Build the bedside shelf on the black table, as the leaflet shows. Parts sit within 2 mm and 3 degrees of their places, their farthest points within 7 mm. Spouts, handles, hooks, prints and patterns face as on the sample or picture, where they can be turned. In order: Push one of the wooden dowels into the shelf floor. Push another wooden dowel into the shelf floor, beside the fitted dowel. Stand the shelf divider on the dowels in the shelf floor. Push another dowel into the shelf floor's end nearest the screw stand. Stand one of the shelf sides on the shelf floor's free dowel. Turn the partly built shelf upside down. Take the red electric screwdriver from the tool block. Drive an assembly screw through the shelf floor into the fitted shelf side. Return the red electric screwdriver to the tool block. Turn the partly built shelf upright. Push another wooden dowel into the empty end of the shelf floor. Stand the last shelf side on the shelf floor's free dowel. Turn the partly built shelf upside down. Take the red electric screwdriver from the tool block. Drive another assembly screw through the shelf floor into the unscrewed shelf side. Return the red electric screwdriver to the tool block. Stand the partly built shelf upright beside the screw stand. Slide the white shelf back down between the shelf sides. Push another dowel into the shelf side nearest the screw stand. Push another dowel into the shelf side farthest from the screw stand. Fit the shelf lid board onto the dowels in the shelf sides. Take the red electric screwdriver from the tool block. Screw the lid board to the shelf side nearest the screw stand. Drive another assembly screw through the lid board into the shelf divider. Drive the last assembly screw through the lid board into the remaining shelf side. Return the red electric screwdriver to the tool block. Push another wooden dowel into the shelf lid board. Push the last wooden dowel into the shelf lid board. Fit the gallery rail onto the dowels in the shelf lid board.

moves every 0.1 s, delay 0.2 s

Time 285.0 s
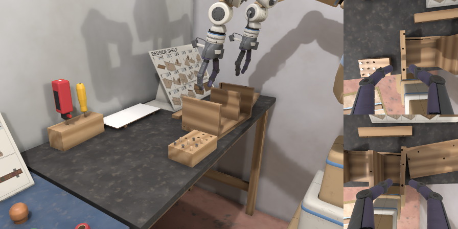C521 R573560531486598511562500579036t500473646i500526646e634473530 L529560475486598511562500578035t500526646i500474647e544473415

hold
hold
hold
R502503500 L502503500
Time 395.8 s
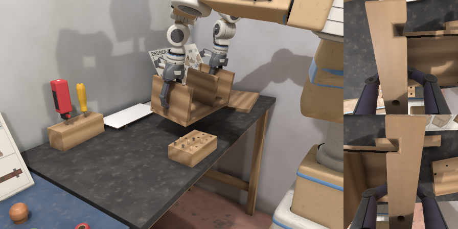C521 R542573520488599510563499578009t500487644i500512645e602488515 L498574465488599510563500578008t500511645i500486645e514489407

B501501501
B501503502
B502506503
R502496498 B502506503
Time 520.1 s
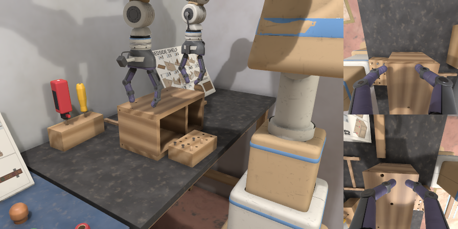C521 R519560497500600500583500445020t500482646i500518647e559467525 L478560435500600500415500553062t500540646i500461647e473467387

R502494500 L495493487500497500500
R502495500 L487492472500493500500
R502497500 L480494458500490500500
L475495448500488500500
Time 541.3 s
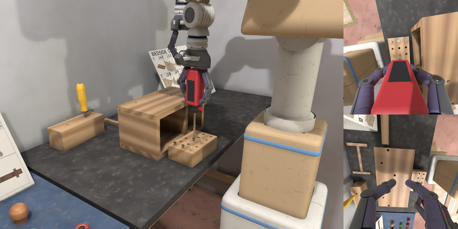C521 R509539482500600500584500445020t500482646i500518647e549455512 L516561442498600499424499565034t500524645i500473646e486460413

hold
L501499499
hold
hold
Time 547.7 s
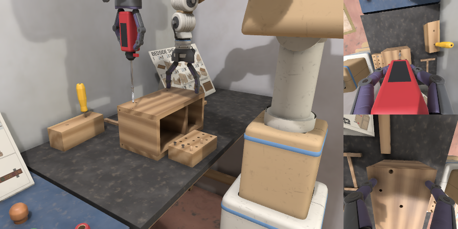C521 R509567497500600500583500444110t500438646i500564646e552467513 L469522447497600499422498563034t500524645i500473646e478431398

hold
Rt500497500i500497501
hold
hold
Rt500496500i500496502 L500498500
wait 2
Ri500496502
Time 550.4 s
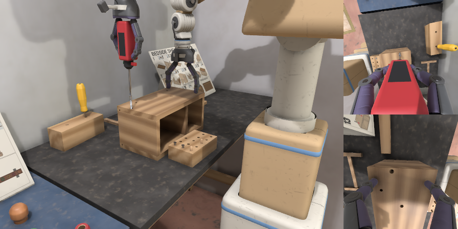C521 R509567497500600500583500444107t500439646i500562646e551467513 L467529446497600499422498562034t500524645i500473646e477436398

Rt500501501i500496502
L501498500
Rt500500501i500497502
Ri500498502
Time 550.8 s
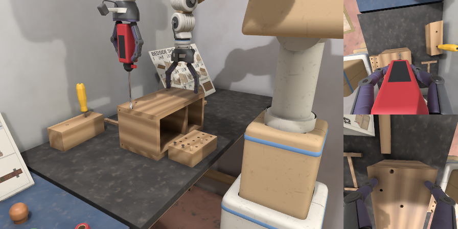C521 R509567497500600500583500444107t500439646i500562646e551467513 L467530446497600499422498562034t500524645i500473646e477436398

L501500499
Rt500499500 L501503499
L501504500
Ri500499501 L501505500
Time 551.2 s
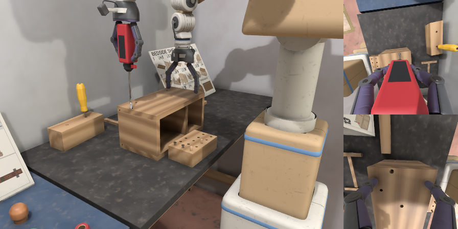C521 R509567497500600500583500444107t500439646i500562646e551467513 L467530446497600499422498562034t500524645i500473646e476437398

L502507500
L502510499
L501511499
L501512498t500456471i500560454
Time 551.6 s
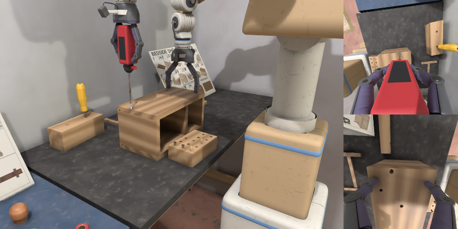C521 R509567497500600499583500444107t500438646i500561646e551468513 L467531446497600499421498562034t500524645i500473645e476437398

L501512498
L501512499
L501512499
L501512499
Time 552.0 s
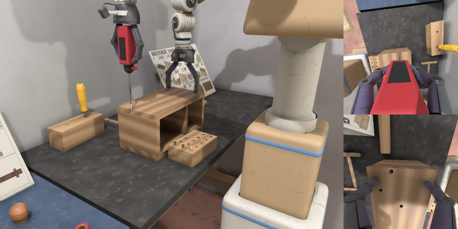C521 R509567497500600499583500444107t500438646i500561646e551468513 L467532446497600499421498561034t500523644i500472645e476438399

L501512498
L502512498
L502512498
L501512499
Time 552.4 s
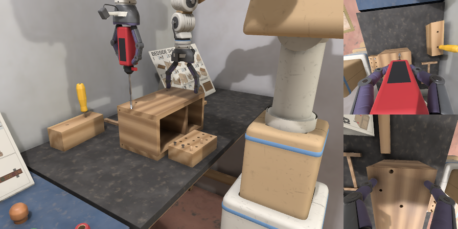C521 R509567497500600499583500444107t500438646i500561646e551468513 L467532446497600499421498561034t500523644i500472645e476438399

L501512499
L502512499
L502512499
L501512499
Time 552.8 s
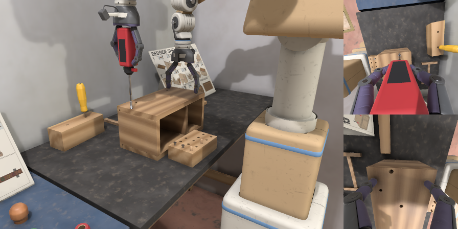C521 R509567497500600499583500444107t500438646i500561646e551468513 L467533446497600499421498561034t500523644i500472645e476439399

L501512498
L502512498
L502512499
L502512499
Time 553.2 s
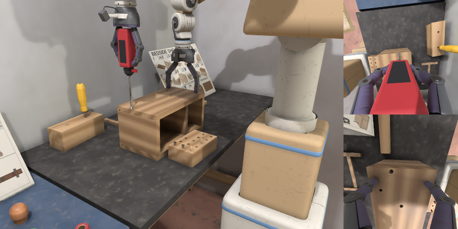C521 R509567497500600499583500444107t500438646i500561646e551468513 L467534446497600499421498561034t500523644i500472645e476439399

L501512499
L501512499
L502512498
L502512498
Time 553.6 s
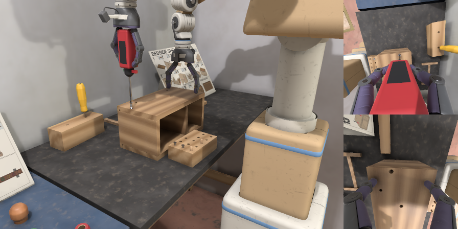C521 R509567497500600499583500444107t500438646i500561646e551468513 L467534446497600499420498560034t500523644i500472645e476440399

L502512499
L502512499
L502513499
hold
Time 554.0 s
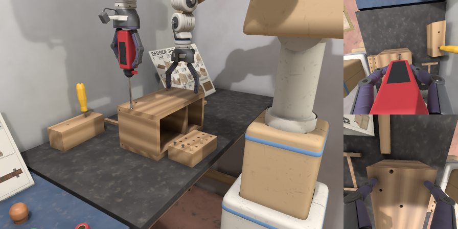C521 R509567497500600499583500444107t500438646i500561646e551468513 L467535446497600499420498560034t500523644i500472645e476440399

hold
L501513498
hold
L502512499
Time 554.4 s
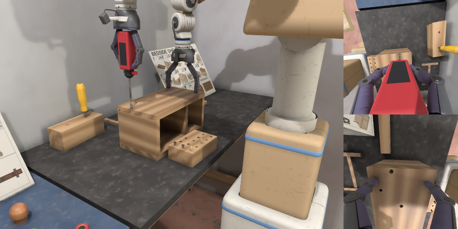C521 R509567497500600499583500444107t500438646i500561646e551468513 L467535446497600499420498560034t500523644i500472645e476441399

L502513499
hold
hold
L502512499
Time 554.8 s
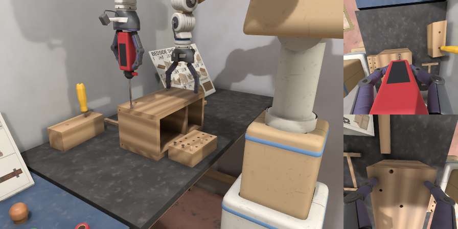C521 R509567497500600499583500444107t500438646i500561646e551468513 L467536446497600499420498560034t500523644i500472645e476441399

L502513499
hold
hold
L501512499
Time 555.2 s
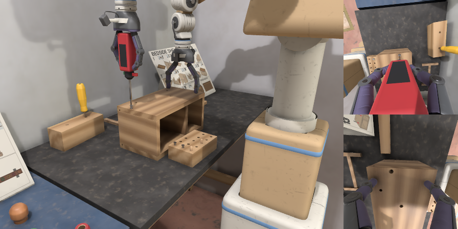C521 R509567497500600499583500444107t500438646i500561646e551468513 L467536446497600499420498560034t500523644i500472645e476441400

L501512499
L502513498
hold
hold
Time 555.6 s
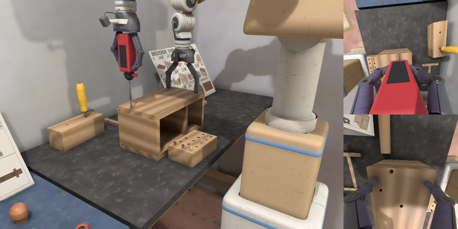C521 R509567497500600499583500444107t500438646i500561646e551468513 L467537446497600499420498559034t500523644i500472645e476442400

L501512499
hold
hold
hold
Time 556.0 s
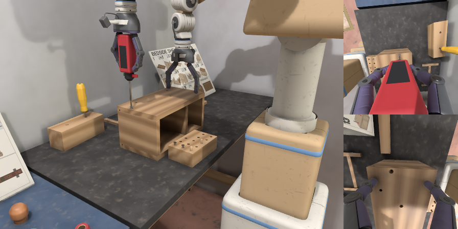C521 R509567497500600499583500444107t500438646i500561646e551468513 L467537446497600499420498559034t500523644i500472645e476442400

hold
hold
hold
L502511499
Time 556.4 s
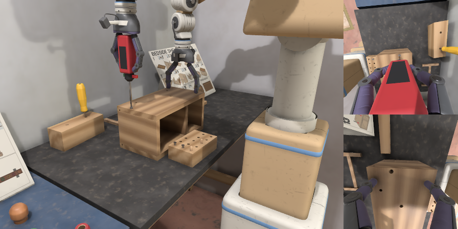C521 R509567497500600499583500444107t500438646i500561646e551468513 L467538446497600499419498559034t500523644i500472645e476442400

L502511499
L502512499
L502512499
L502512498
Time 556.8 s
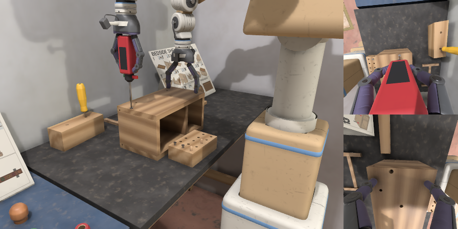C521 R509567497500600499583500444107t500438646i500561646e551468513 L467538446497600499419498559034t500523644i500472645e476443400

hold
hold
hold
hold
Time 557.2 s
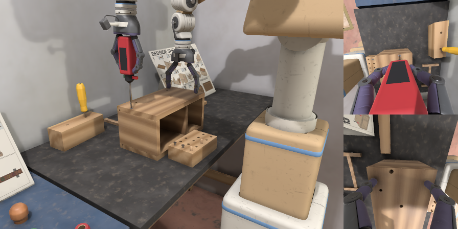C521 R509567497500600499583500444107t500438646i500561646e551468513 L467539446497600499419498559034t500523644i500472645e476443400

hold
L502511499
L502512499
L502513499
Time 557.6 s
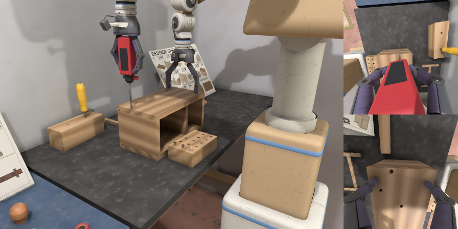C521 R509567497500600499583500444107t500438646i500561646e551468513 L467539446497600499419498558035t500523644i500471645e476443400

hold
hold
L502512498500505500500
L502511498500504500500
L502508498500502500500
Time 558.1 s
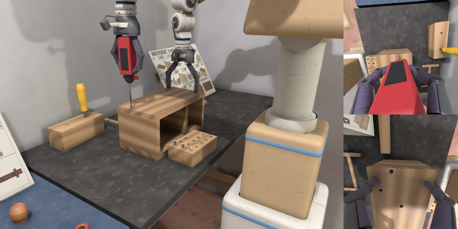C521 R509567497500600499583500444107t500438646i500561646e551468513 L467539446497600499418498558035t500523644i500471645e476443400

L502505498500500500500
R503511499 L502502499500499500500
R503510499 L502498499500498500500
R504508499 L503492499500499500500
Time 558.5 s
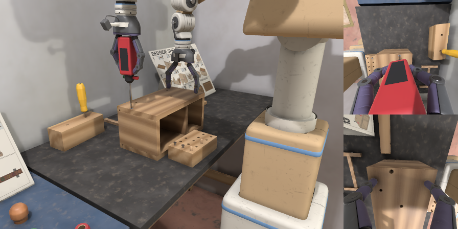C521 R509567497500600500583500444107t500439646i500562646e551468513 L467539446497600499415499553034t500523644i500472645e476443400

R504504498 L502487499500500500500
R504497498 L502480499500500500500
R503490499 L503479499
R502482499 L503481499
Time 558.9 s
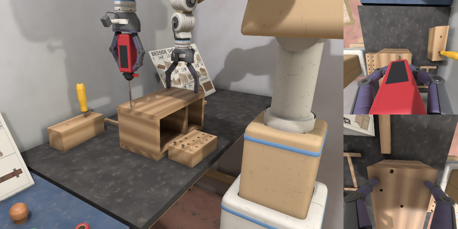C521 R509567497500600500583500444107t500438646i500561647e552467514 L467535446497600499414499551034t500523644i500472645e476441398

R502478499t500499500i500502500 L502485498
R502481499 L502490499
R502485499t500499500
R502491499
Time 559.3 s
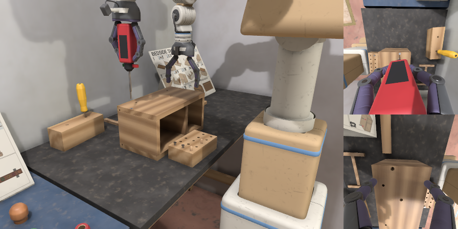C521 R509559497500600500583500444109t500437646i500563647e552462516 L467529446497600499414498552034t500523644i500472645e476437397

R502495500
L501498499
hold
hold
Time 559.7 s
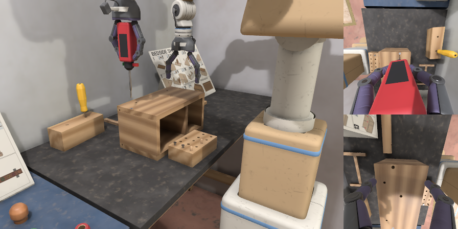C521 R509557497500600499583500444110t500437646i500563647e552461516 L467529446498600499414499552034t500523644i500472645e476437397

R501499499
hold
L502499498
hold
hold
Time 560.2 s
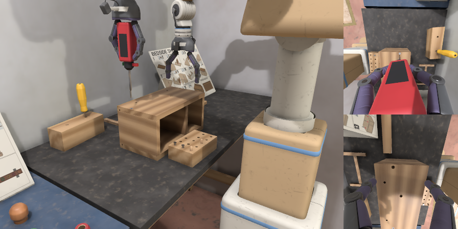C521 R509557496500600499583500444110t500437646i500563647e552461516 L467529446497600499414499552034t500523644i500472645e476437397

hold
L508498496
L516497493
L527497487
L537497482
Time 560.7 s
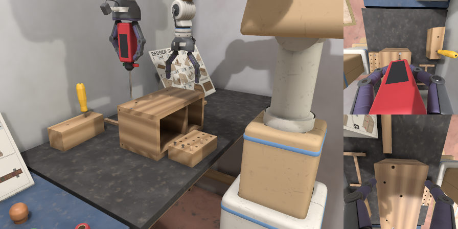C521 R509557496500600499583500444110t500437646i500563647e552461516 L469529445498600499414499552034t500523644i500472645e475436396

L547499477500499500500
L552503476e498501497
L551512478e501508506
L546522483e503515513
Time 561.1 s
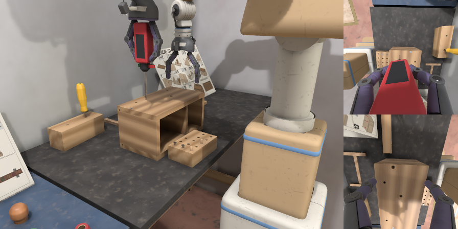C521 R509557496500600499583500444110t500437646i500563647e552461516 L485529438497600499414498551034t500523644i500472645e473436392

L539533489500499499500e504527518
L532541493e506534520
L523540496e505534516
L517537497e506531513
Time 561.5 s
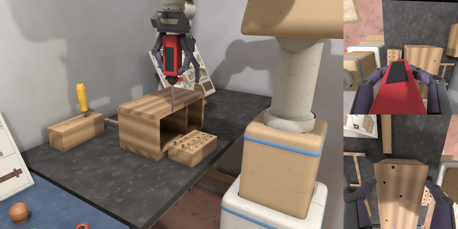C521 R509557496500600499583500444110t500437646i500563647e552461516 L502541432497600499413498550034t500523644i500472645e475445399

L510526499e504522508
L505517499e502516503
L502508499e501508501
L501503499
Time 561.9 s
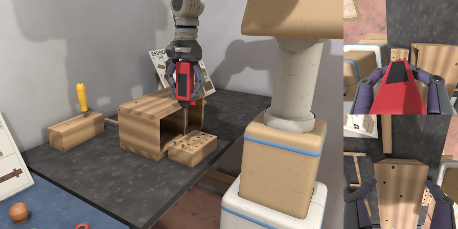C521 R509557496500600499583500444110t500437646i500563647e552461516 L508555431497600499413498550034t500523644i500472645e477456403

L501499499
hold
L501498499
hold
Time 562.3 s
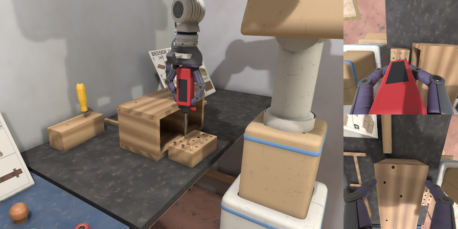C521 R509557496500600499583500444110t500437646i500563647e552461516 L509558431498600499413498550034t500523644i500472645e477457403

hold
hold
hold
L501497500
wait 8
L500498498500502500500
L499499498500504500500
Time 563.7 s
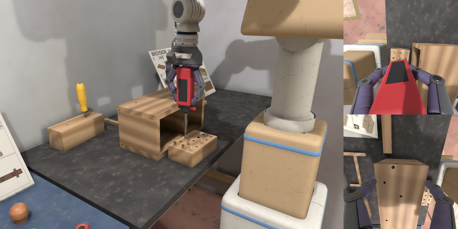C521 R509557496500600499583500444110t500437646i500563647e552461516 L508557431498600499413498550034t500523644i500472645e477457404

L498500497500505500500
L499501497500506500500
L499502498500505500500
L500502498500504501500
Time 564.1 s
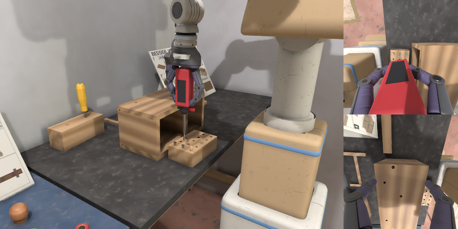C521 R509557496500600499583500444110t500437646i500563647e552461516 L508558430498600499417498556034t500523644i500472645e477457403

L500502498
L501502499
L501502500
L501503499
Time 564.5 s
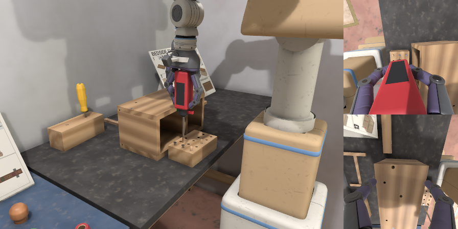C521 R509557496500600499583500444110t500437646i500563647e552461516 L507560430497600499419498559034t500523644i500472645e477458403

L501503499
L501502499
hold
hold
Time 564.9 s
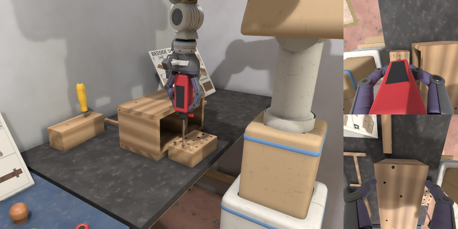C521 R509557496500600499583500444110t500437646i500563647e552461516 L507562430497600499419498559034t500523644i500472645e477460403

hold
L501500500
hold
hold
hold
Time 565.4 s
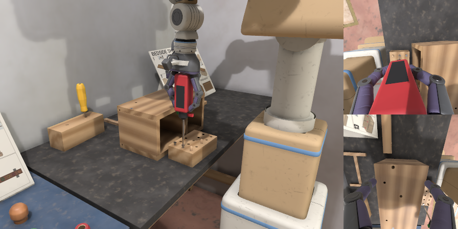C521 R509557496500600499583500444110t500437646i500563647e552461516 L507562430497600499419498559034t500523644i500472645e477460403

hold
L502497499
L502494499
L501490499
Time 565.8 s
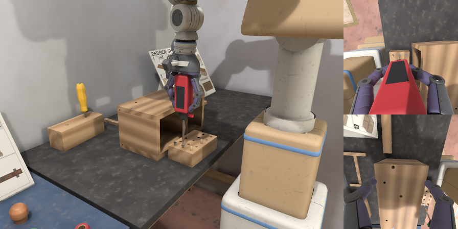C521 R509557496500600499583500444110t500437646i500563647e552461516 L507562430497600499419498559034t500523644i500472645e477460403

L500485499
L500480499
L501477499
L501475500
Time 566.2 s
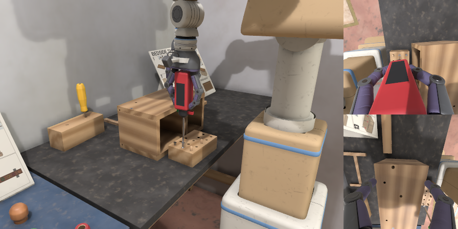C521 R509557496500600499583500444110t500437646i500563647e552461516 L507558430497600499419498559034t500523644i500472645e477456403

L501475500
L501479499
L501484499
L501490500
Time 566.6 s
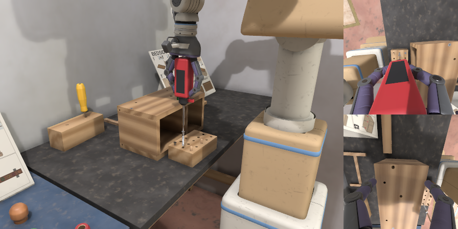C521 R509557496500600499583500444110t500437646i500563647e552461516 L507548430497600499419498559034t500523644i500472645e476449401

L501494499
hold
hold
hold
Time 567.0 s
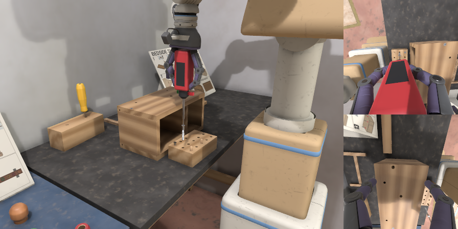C521 R509557496500600499583500444110t500437646i500563647e552461516 L507546430497600499419498559034t500523644i500472645e476447401

R499498494497500502500 L500492502
R496498486494500504500 L498484505500501500500
R492499475490500507500 L496472509e501477496
R487499464485500510500 L493461512500501500500e503469494
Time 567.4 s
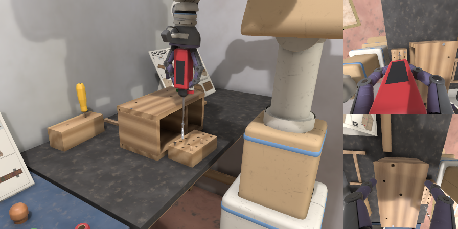C521 R508557494498600495583499444110t500437646i500563647e553461517 L506543431497600499420498559034t500523644i500472645e476445401

R483499454480500513500 L490452518500502500500e504465492
R480499448478500516500 L486448522500503500500e507466493
R480498448478500516500 L484451528500503500500e510471498
R481498451479501515500 L481458531500503500500e514477504
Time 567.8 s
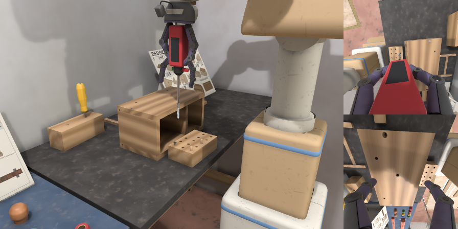C521 R501557475481594471583499444110t500437646i500563647e557468521 L502525438497600500421498562034t500523644i500472645e478432398

R485499461483501512500 L482469531500504499500e516482509
R489499472487500509500 L483478528500504500500e518485512
R493499482492500506500 L488486521e515489510
R498499492496500503500 L493492512501501501500e509496507
